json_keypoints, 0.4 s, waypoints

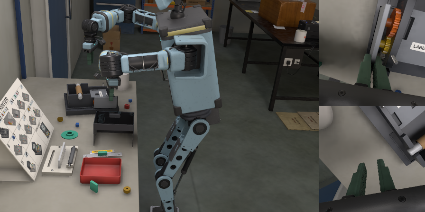R 499 -222 199, 0 0 -100, 27 96 0, 21. L 368 19 89, 4 1 -100, 20 -98 0, 6. Base. Camera 283 1873 959, -9 -89 -44, -100 6 7
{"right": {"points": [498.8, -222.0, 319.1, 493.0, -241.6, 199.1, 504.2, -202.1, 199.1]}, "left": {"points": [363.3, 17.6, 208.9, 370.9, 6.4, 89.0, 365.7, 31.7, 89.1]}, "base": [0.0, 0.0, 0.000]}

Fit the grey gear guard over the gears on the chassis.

{"right": {"points": [499.0, -222.3, 319.0, 493.2, -241.9, 199.0, 504.5, -202.4, 199.1]}, "left": {"points": [371.3, 20.0, 198.3, 373.4, 10.2, 78.3, 369.3, 30.2, 78.3]}, "base": [0.1, 0.0, 0.000]}
